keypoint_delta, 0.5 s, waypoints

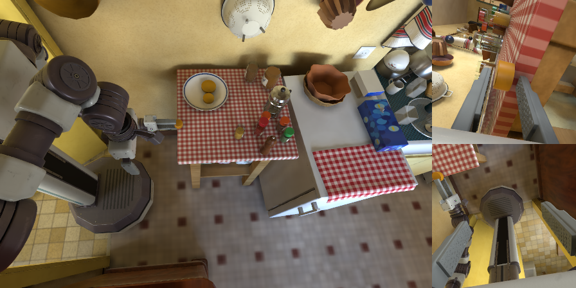R -176 617 236, 0 100 0, 7 0 -100, 104. L -115 991 522, 100 2 7, -2 100 -1, 36. Camera 1856, 7 92 39, 100 -7 0

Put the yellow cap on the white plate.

R500500500500500500500500500 L503500501501478500501522500
